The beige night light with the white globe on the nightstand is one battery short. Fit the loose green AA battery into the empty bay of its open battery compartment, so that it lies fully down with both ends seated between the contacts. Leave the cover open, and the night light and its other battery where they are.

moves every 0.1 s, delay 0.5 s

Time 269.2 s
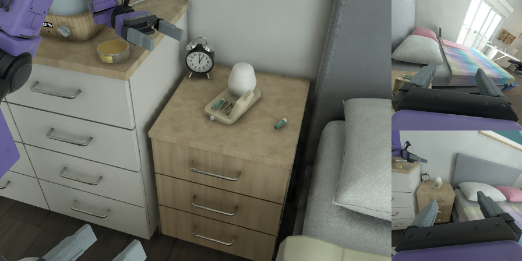C540 R473616330557507582577462449094e380582237 L484614466577507436438482424094e442546447

hold
L502501500501499500500
L506502499502497501493
L513505498503494503500e505498487
L521507497505490504492e507497480
L529510497507487505500
L534513497508484507492
L537516496508482508500e515501459
L538518496508481508492e508499460
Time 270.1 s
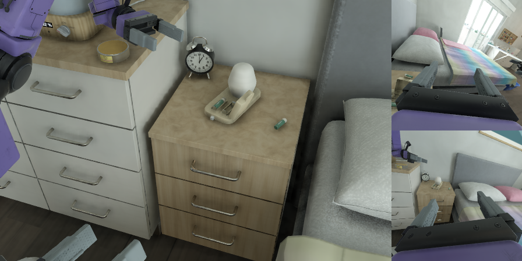C540 R473616330558507582577462449094e380582237 L486615466579509439441482421087e443546445

L538519496506480508500e502497465
L538519496505480508491e500497468
L538520496503480509500e499498471
L537521496502480510490e501501472
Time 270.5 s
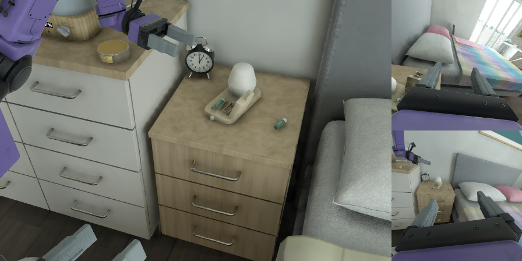C540 R473616330558507582577462449094e380582237 L497620465587520455458486411071e448546433

L536523497501480510500
L536524497500480510492
L536525497498480510500
L535526497496480510500
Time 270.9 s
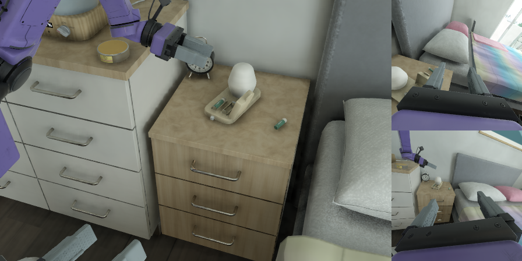C540 R473616330557507582577462449094e380582237 L511627463593531479481489402054e449545422

L533527498495480510500e513522470
L532527499495481510500e513522476
L531528501494482511500e514521486
L531528502493482511500
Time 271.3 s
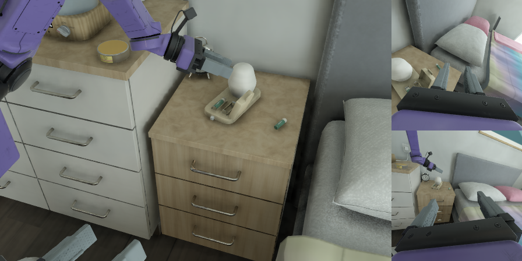C540 R473616330558507581577462449094e380582237 L525635462590543501507488401036e452549411

L530530505492483512500
L529531506491484512500
L528532510491485513500
L526533513490485514500
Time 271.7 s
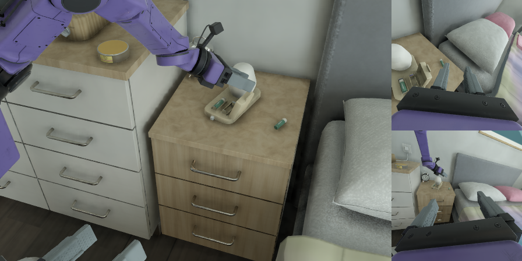C540 R473616330558507582577462449094e380582237 L536645462582554518531484406036e457556403

L526532518491486514500
L526531523491487514500
L524529528492489514500
L519527531492491514500
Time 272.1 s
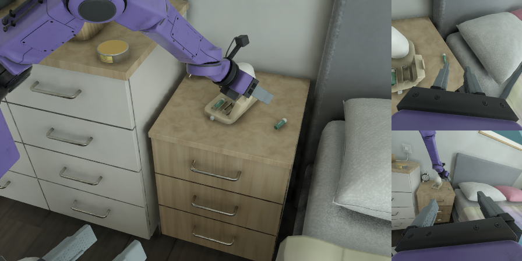C540 R473616330558507581577462449094e380582237 L547657464568569526552481416036e463561412

L514522528494493511500
L509516521496496508500
L505510513498498504500
hold
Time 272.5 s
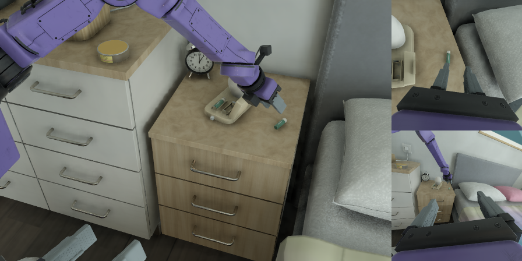C540 R473616330558507581577462449094e380582237 L556669471549582528568484428036e465570444

hold
hold
hold
hold
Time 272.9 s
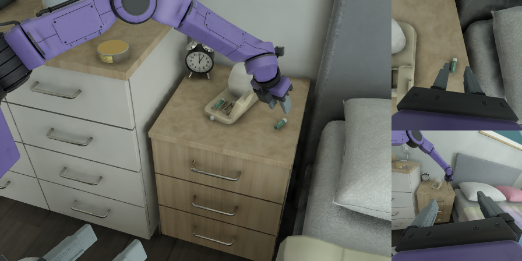C540 R473616330557507582577462449094e380582237 L560676479537589526574488434036e468585452

L500500500
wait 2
L502509501500500500495
L503518502500501500494
L504525503
L505524502499501500500
L505521502
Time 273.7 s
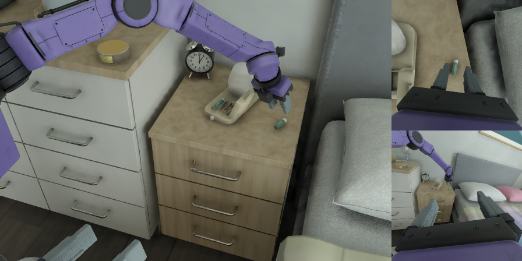C540 R473616330557507582577462449094e380582237 L560676480538589526574488434036e468586452

L504518502
L504514502
L503510502
L503507501
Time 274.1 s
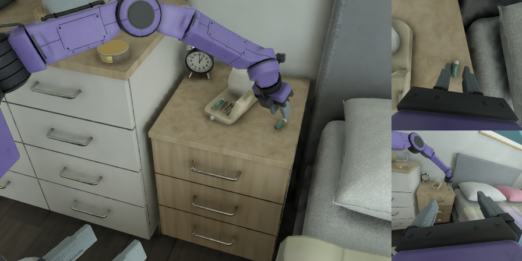C540 R473616330558507582577462449094e380582237 L562683480537589525573488433030e469593452

L502504501
hold
hold
hold
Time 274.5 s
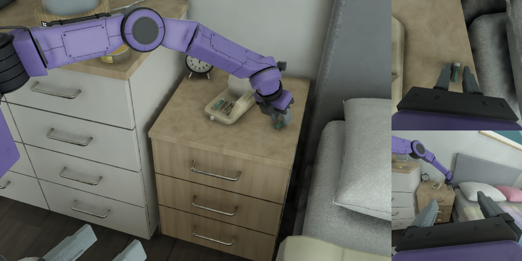C540 R473616330557507582577462449094e380582237 L563689481537589525573488433030e470601451

L500500500500500500496
hold
L500500500500501500470
hold
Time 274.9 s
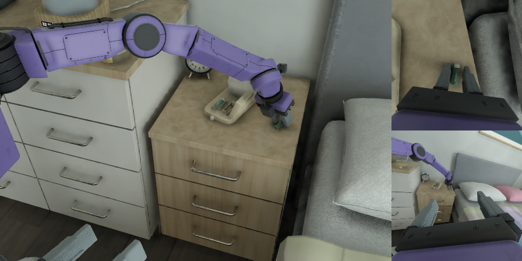C540 R473616330557507582577462449094e380582237 L564690481538589524573488433030e471603450

L500499500500500500500
hold
hold
hold
L492494492
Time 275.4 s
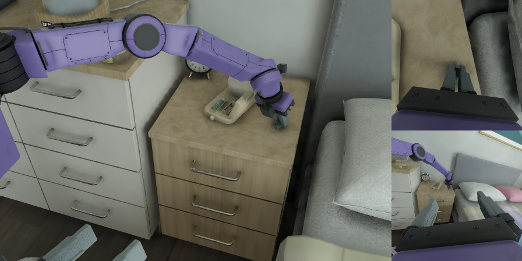C540 R473616330557507582577462449094e380582237 L564690481538589524573488432012e471603451

L482487485501499501500e498459499
L472483478501499502500e496447496
L465483476502498503500
L459487476501498503500
L454489479501497504500
L450491485499497504500
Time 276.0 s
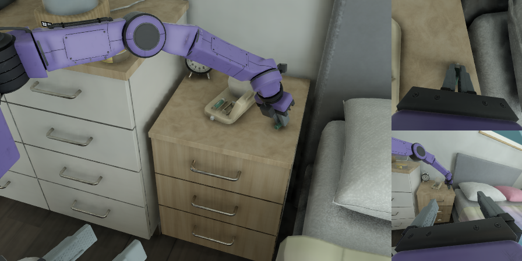C540 R473616330557507582577462449094e380582237 L563689480538589524573488433012e470596451

L448492491498496503500
L448493499497496502500
L450493507496496502500e481470502
L455491518495496502500
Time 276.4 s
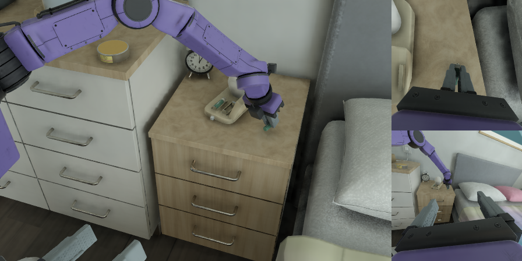C540 R473616330557507582577462449094e380582237 L550684471535590527574490434012e467577447

L461490527493496501500
L472492535492496500500
L484495540491497499500
L499498541492498499500
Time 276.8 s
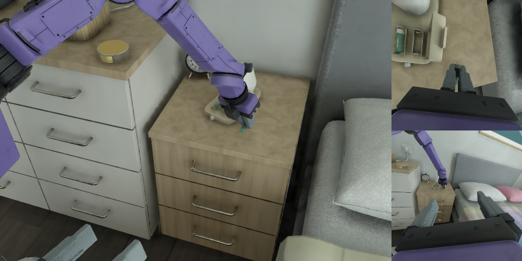C540 R473616330557507582577462449094e380582237 L532681469532591526578491438012e461564445

L510501538493498499500
L517503531
L518504524497499499500
L515503515
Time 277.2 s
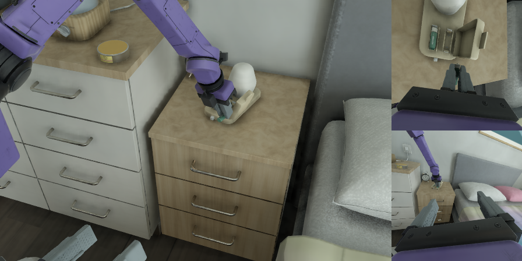C540 R473616330557507582577462449094e380582237 L519677479530593519581486442012e450561460

L510502509
hold
hold
hold
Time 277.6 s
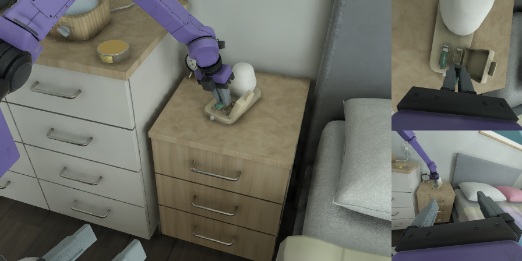C540 R473616330557507582577462449094e380582237 L522678492531594512581481445012e444571473

hold
hold
hold
hold
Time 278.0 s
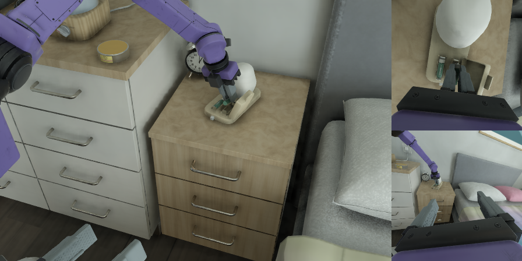C540 R473616330557507582577462449094e380582237 L526679495531594511581479446012e445574475

L500504501
L501508501500499500500
L501511501
L501509501
L500508501
L500506500
L500505499
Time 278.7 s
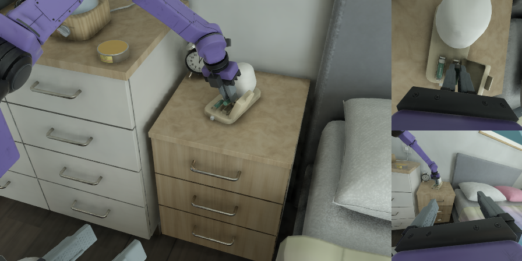C540 R473616330557507582577462449094e380582237 L526680495531594512582480446012e445575475

hold
L500501500
L500501500500500500510
L500501500500500500506
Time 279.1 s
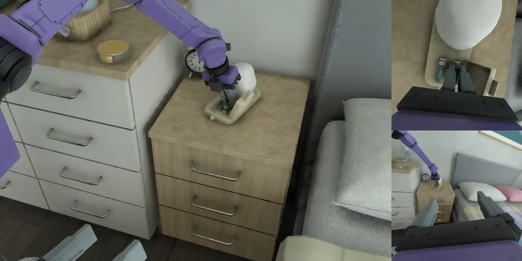C540 R473616330557507582577462449094e380582237 L526683495531594512582480446012e446577475

hold
hold
hold
hold
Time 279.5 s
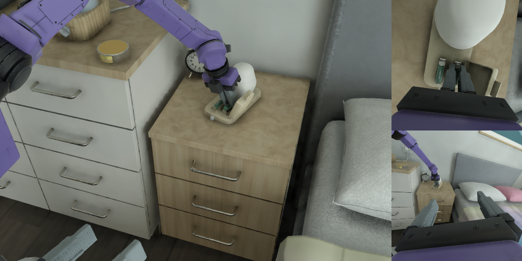C540 R473616330557507582577462449094e380582237 L526684495531594512582480446022e447578475

L499495500
L498491500
L497489499
L497490499500500500495
hold
L499497499
L499499499
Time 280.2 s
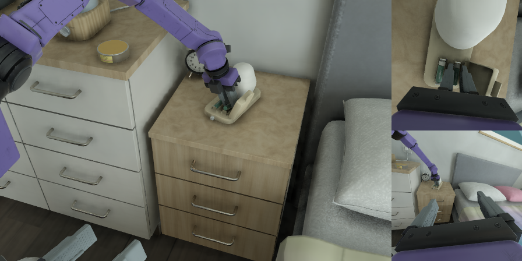C540 R473616330557507582577462449094e380582237 L526683495531594512582480446018e446577475

hold
hold
L500500500500500500486
hold
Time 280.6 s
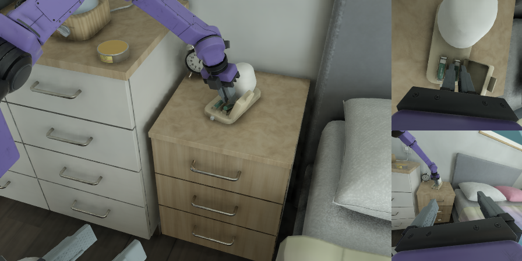C540 R473616330557507582577462449094e380582237 L525680495531594512582479446013e445575475

hold
hold
hold
L500503500
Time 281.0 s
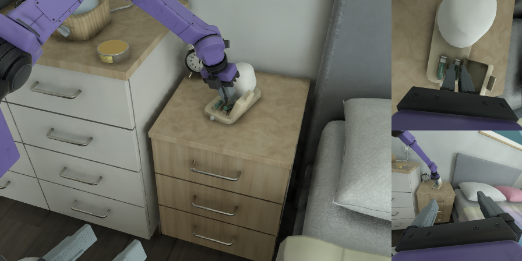C540 R473616330557507582577462449094e380582237 L525680495531594512582479446013e445574475

L500506500
L500507500
L500507500
L500508500
L500509500
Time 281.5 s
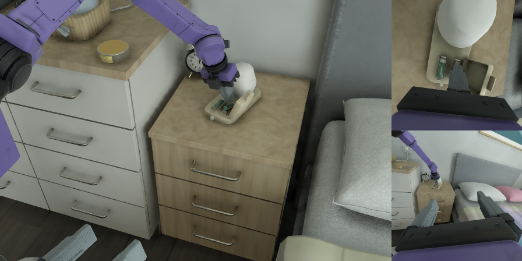C540 R473616330557507582577462449094e380582237 L525680495531594512582479446000e445575475

L500508501
hold
L500504501
hold
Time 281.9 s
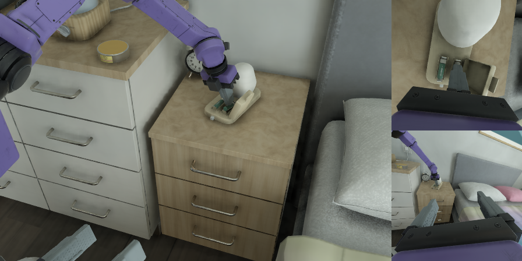C540 R473616330557507582577462449094e380582237 L525682495532594512582479446000e446576475

hold
L498493500e498492497
L495482499e494483496
L493469498e489475495
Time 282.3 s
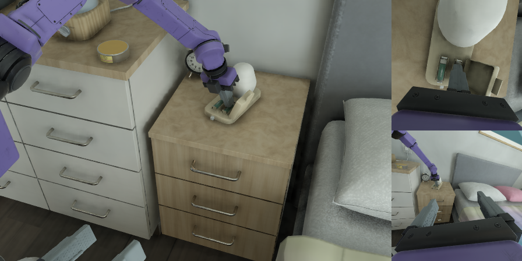C540 R473616330557507582577462449094e380582237 L525683495532594512582479446000e446577475

L491462496500500500535e485473495
L490460496e484471493
L490460496500500501540e485469489
L491462496500500501530e486471488
L492467496500500501540e488476488
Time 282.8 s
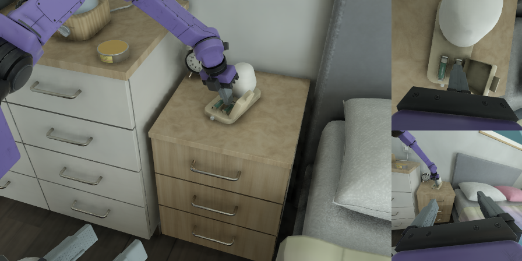C540 R473616330557507582577462449094e380582237 L524678495532594512582479446000e444572474

L494475497499500500529e490483491
L496483498e493489494
Le496495497
L499497500
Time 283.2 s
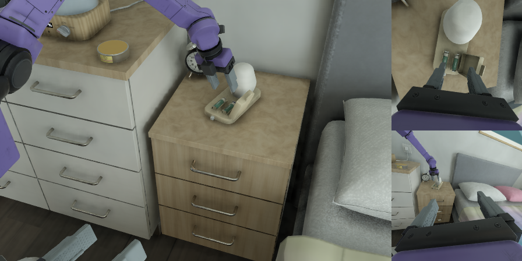C540 R473616330557507582577462449094e380582237 L520664493531594512582479446065e438561471

hold
hold
hold
hold
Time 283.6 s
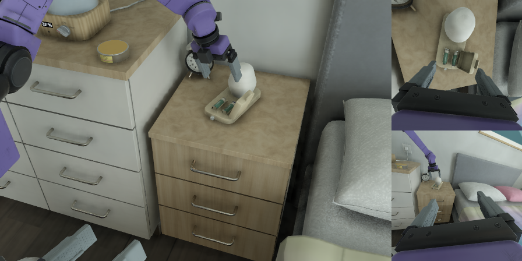C540 R473616330557507582577462449094e380582237 L519657492532594511582479446094e435556468

hold
hold
hold
hold
